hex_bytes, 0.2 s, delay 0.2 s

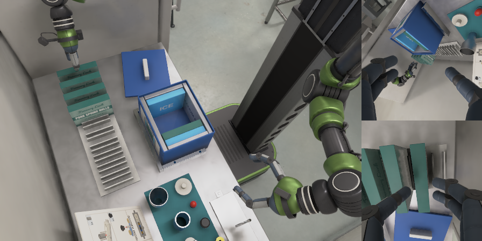R -301 817 625, -6 100 -3, -41 0 91, 33, tips 0 -26 145, 12 24 146, -12 24 146. L 237 700 203, -57 56 59, -47 36 -80, 74, tips 0 46 146, 12 -45 147, -12 -45 147. Base. Camera 1823, 8 89 45, 100 -9 0

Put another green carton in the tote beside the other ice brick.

7EA7FD87F800800800BD380080080080080080080080080080080080080080080067F800800800800800800800800800800800800
